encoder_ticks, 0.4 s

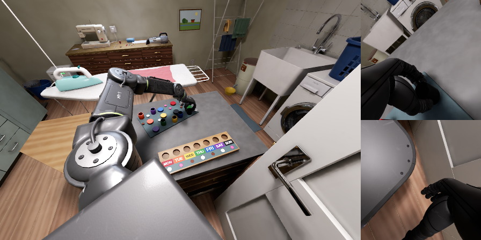R joints 1 14 -109 21 -36 -17 142, 42 -261 355, -49 -8 -87, 87 -2 -49, 81, tips 13 -10 103, 18 89 104, 3 90 105, -11 90 102, -24 88 86. L joints 89 69 -119 73 121 -27 -33, 551 465 821, 0 0 -100, -95 32 0, 27, tips 13 -20 104, 20 -59 105, 5 -60 105, -8 -34 50, -18 -33 44. Torso joints 693. Base. Head 48 47. Camera 105 61 1363, 46 51 -73, 74 -67 0
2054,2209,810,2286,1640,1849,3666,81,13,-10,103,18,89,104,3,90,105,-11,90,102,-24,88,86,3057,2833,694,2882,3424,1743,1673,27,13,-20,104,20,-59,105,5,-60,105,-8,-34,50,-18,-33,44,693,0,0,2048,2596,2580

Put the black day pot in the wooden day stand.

2054,2207,810,2283,1637,1850,3670,81,13,-10,103,18,89,104,3,90,105,-11,90,102,-24,88,86,3121,2839,643,2912,3403,1739,1712,13,14,-36,100,19,-52,103,5,-51,102,-8,-35,47,-18,-34,43,693,0,0,2048,2595,2580
